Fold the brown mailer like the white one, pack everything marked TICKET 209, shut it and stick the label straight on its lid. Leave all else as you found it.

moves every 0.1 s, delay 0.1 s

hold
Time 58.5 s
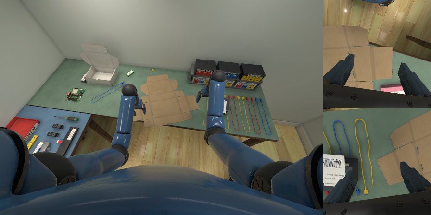C560 R573678364500600500400500504094e560638288 L457684346500600500400500504094e448649270 E502559

E497504
E492510
E490513
hold
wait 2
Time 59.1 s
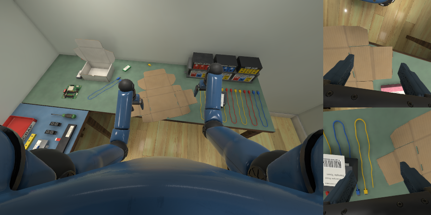C563 R568677367500600500400500501094e558637290 L453684346500600500400500501094e446648269 E500562

hold
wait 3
R500498500 L500498500
R500493500e500493500 L500493500e500493500
R500486500e500485500 L500486500e500485500
R500483499e500482500 L500483500e500482499
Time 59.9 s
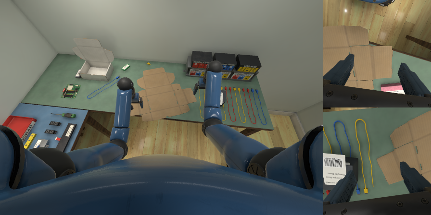C563 R568677368500600500400500500094e558638291 L452683346500600500400500500094e446649269 E500562

R500487499e500486499 L500487499e500486499
R500494499 L500494499
hold
hold
R500499501
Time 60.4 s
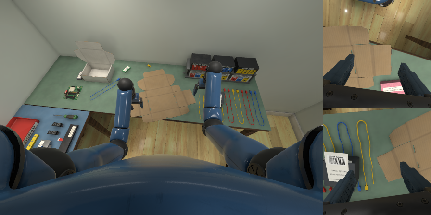C563 R568678368500600500400500500094e558637291 L452684346500600500400500500094e446648269 E500562

hold
hold
B504499500
B510498501
B518496501
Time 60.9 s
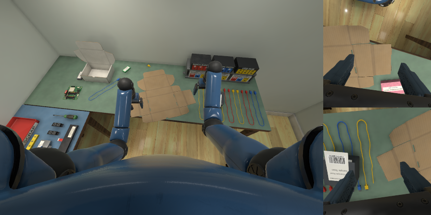C563 R568677368500600500400500500094e558637291 L452683346500600500400500500094e446648270 E500562

B523495502
B527494502
B529493502
B529493502
B527494502
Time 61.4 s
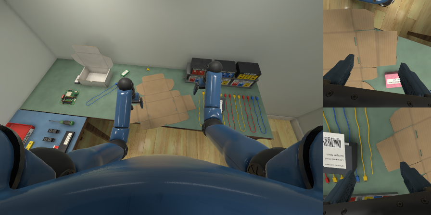C563 R568678368500600500400500500094e558637288 L452684345500600500400500500094e446648267 E500562

B523495501
B517496501
B510498501
hold
hold
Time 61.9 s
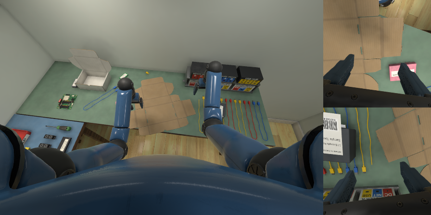C563 R568678367500600500400500500094e558637289 L452684345500600500400500500094e446648268 E500562

hold
hold
hold
hold
R487517510503497500460 L497518481500496500460 B500500500
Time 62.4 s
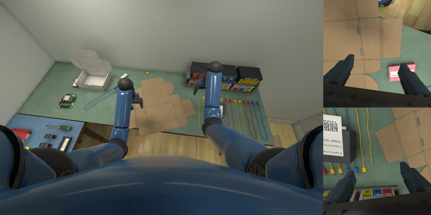C563 R568677368500600500400500500094e558637291 L452683346500600500400500500094e446648269 E500562

R474532517506494501460 L494536460500491500460
R468536518507492501460 L493541452500490500460
R468535518507492501500 L493540452500490500460
R468537520507492501500 L493541453500490500466
R469538522507492501460 L494539458500491500500
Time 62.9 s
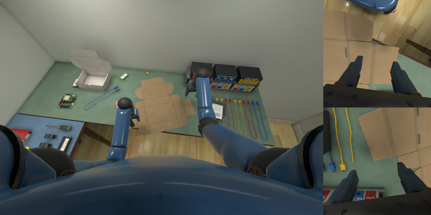C563 R554695378498599510401499488076e554637292 L449703325500600500401500484054e445652248 E500562

R469538522508493501460 L497523475500494500500
R471534520507493501460 L500507492
R482521511504495500460
R494506504502499500500
hold
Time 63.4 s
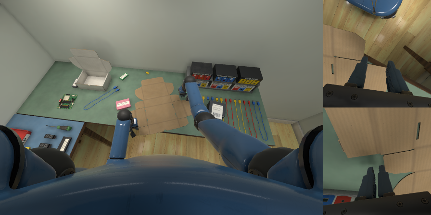C563 R541711386496598519403500477004e548633297 L448711315500600500403500477040e444651235 E500562

hold
hold
hold
R500512501 L499511500
R500522502 L499522499
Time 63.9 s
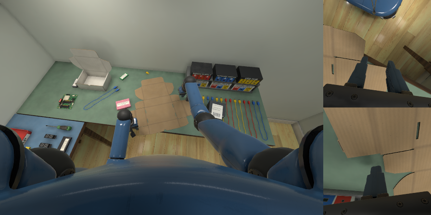C563 R541711386496598520403500478000e548633297 L448712315500600500403500477040e443651235 E500562

R500520501 L499521499
R500514499 L499514500
R501507494500501500500 L500506502500501500500
R502501488501503500500 L499501504500503500500
R506501481500505500500 L497500506500505500500
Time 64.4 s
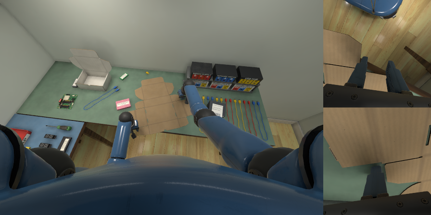C563 R541719385496598520402500479000e548630300 L448720315500600499402500479040e444651236 E500562

R509501477500507500500 L495500506500507500500
R510501475500508500500 L494500505500508500500
R509501475500508500500 L494500505501508500500
R508501474499508500500 L495500506500508500500
R508501475499507500500 L495500506500507500500
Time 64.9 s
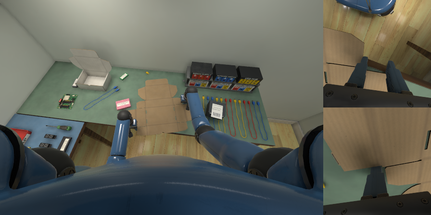C563 R545719373498598521400500492000e550641284 L445720318500600500400500492040e444652239 E500562

R507501479499506500500 L496500506500506500500
R505501484499505500500 L498500504500505500500
R503501492500503500500 L499500502
R502499498 L499499500
R502493501 L498492498
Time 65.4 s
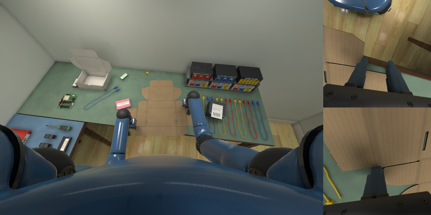C563 R548719364500598521400500501000e551646273 L443720320500600500400500501040e444652241 E500562

R503486500499500502500 L500486493501500498500
R504487479499500511500 L515485477506496488500
R504492455498500521500 L531488463512491476500
R504492443498500526500 L542495459514489470500
R504491442498500528500 L546502465514489469500
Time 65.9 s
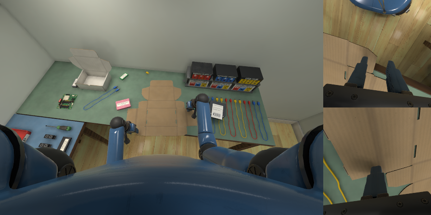C563 R550714351479596518402478502000e554649263 L452714308524596512403525494040e445650225 E500562

R504492443498500528500 L548509476513488469500
R504492446497501527500 L547514486512487469500
R504492446497500527500 L542514494511486469500
R504492449498500525500 L534511498510486469500
R502494468499500516500 L526506499509486471500
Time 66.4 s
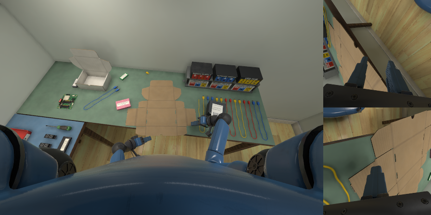C563 R552709321434574516426433504000e553652244 L476719299565563543437576486040e451644205 E500562

L518501500509486473500
R500500498 L512498502509486474500
L507497504509487475500
L502496503508488477500
R500500501 L499495503507489480500
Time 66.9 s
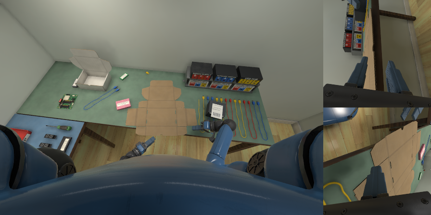C563 R553708315428567515432427504000e551652242 L484719300572518567485598491040e448646210 E500562

L498496502504493488500
hold
hold
hold
L502501510501500500500
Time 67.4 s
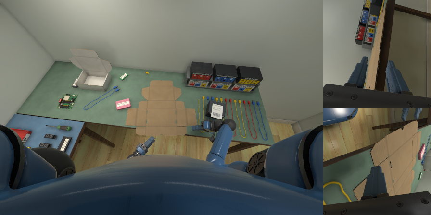C563 R553708315428567515432427504000e551652242 L484718300567504574500600495040e443648215 E500562

L504502519503500500500
L506502522504500500500
L506503518503500500500
L504502510
L501500503
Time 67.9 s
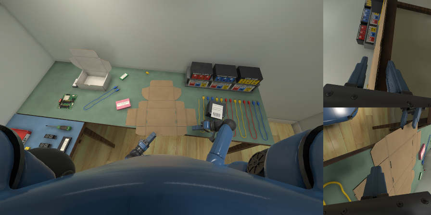C563 R553708315428568515432427504000e551652241 L486719309567500574500600500040e442650225 E500562

hold
hold
hold
hold
L500500500500500500460
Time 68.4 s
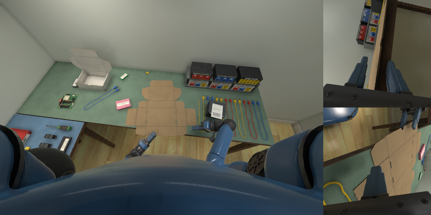C563 R553708315428567515432427504000e551652242 L486719310567500574500600500040e442650226 E500562

hold
hold
hold
hold
hold
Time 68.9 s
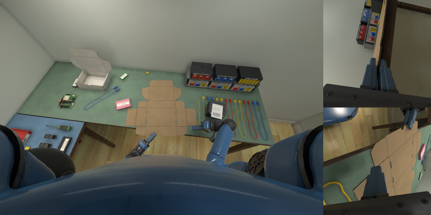C563 R553708315428567515432427504000e551652242 L486719309567500574500600500006e442650226 E500562

hold
hold
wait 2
L500486500502500500500
R499501500 L500472500504500500500
R494507501 L500466500505500500500
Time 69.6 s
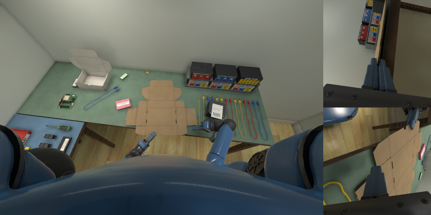C563 R553708315428568515432427504000e551652241 L486715309567499574500600501006e442650223 E500562

R487513502 L500468499505500500500
R478511502 L500480499
R472503500 L500493500502500499500
R478485499499499497500
R487469498499498494500
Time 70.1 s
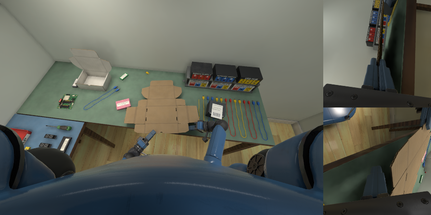C563 R542711316428568514432427504000e550652239 L486705309567495574500600506006e440647214 E500562

R486464497499497493500
R480467497499496492500
R473473498499496490500
R468481499500497488500
R464493499500498488500
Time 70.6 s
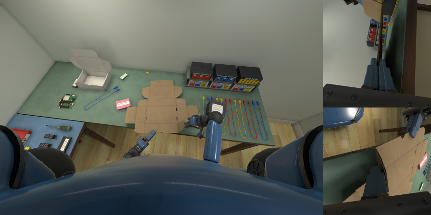C563 R531694315441580509420441501000e549651232 L486705309567494574501600507006e440647214 E500562

R463505500499499487500
R469517501499500487500
R477524502500500488500 L500500500
R487517501500500493500
R497503501
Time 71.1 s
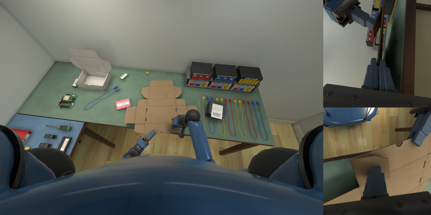C563 R515701315462592508408462501000e554651232 L486705309567496574500600506006e440647214 E500562

R508486500500500503500
R516472499500500506500 L501499499502501499500
R521465501 L501502499507501499500
R524462504 L500506500512500500500
R525461506 L500508501514500500500
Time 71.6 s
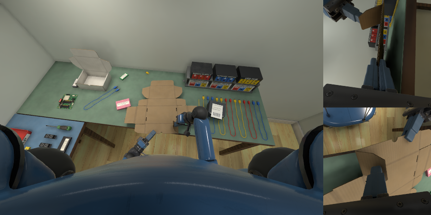C563 R522689316458590508410457501000e552651233 L486706309568490573500599513006e441648217 E500562

R524465506 L500508502514500500500
R515479503 L500507503514500500500
L500506503513500500500
R500499500 L500502502508500500500
hold
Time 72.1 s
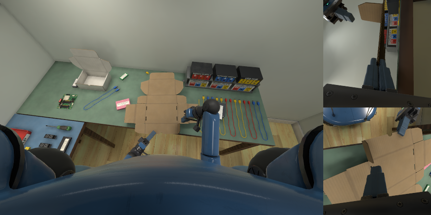C563 R530677317458590508410457501000e551652238 L486710310567472569500593537006e443652239 E500562

hold
hold
hold
hold
hold
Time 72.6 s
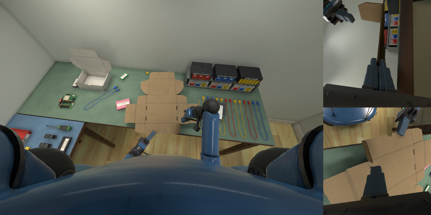C563 R530677318458590508409458501000e552652238 L486710310568472568500593537006e444652241 E500562

hold
hold
R502506522499496507540
R505512545497493513540
R509512555497493514540
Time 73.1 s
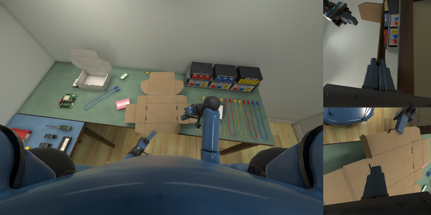C563 R531679325451587505413451498000e552652243 L487710311568472568500593538006e444652242 E500562

R511510556498494513540
R512507554499496511540
R513505552500498510540
R514505548500499510531
R514506544501500509500
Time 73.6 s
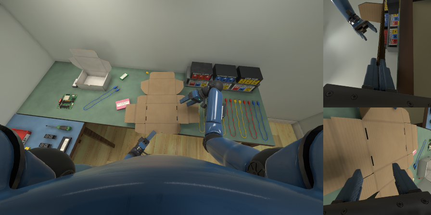C563 R537684354432573497427432493071e559645275 L486710310568472568500593537006e444652241 E500562

R513508540502502509500
R512511536503503509500
R509514528504503509500
R503515521504504508500
R488515513503503504500
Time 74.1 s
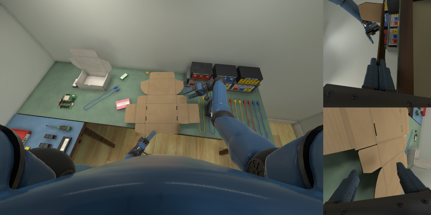C563 R543689373419559502441420491080e568630298 L486710310568472568500593537006e444652241 E500562

R475514507501501501500
R471510503
R474504502
R485502501
R496500500
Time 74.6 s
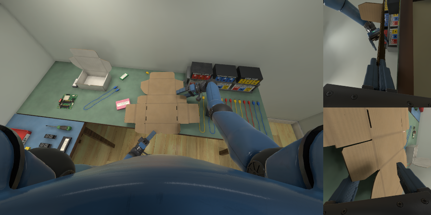C563 R531694377418557504443419491080e565626304 L486710310567472568500593537006e444652241 E500562

hold
hold
R500500500500501500460
R499500500500501500460
R500500499500500500460
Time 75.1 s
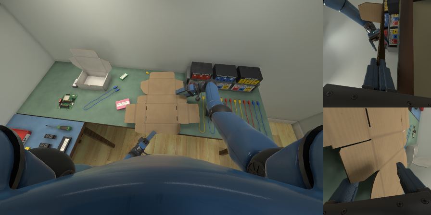C563 R531695377418557505443419491080e564626304 L486710310568472568500593537006e444652241 E500562

R500500499
R500500499500500500460
R500499500500500500460
R499500500500500500460
R499500500500500501471
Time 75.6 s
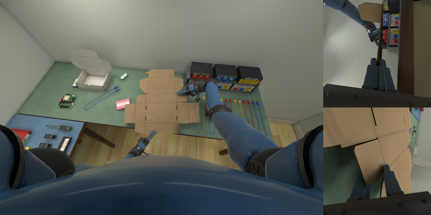C563 R531694377418557505443419491022e564626304 L486710310567472568501593538006e444652241 E500562

hold
hold
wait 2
R500501500 L500498500491500498500
R499502500499500500500 L500497499482502497500
R498503499499501497500 L500496498479502497500
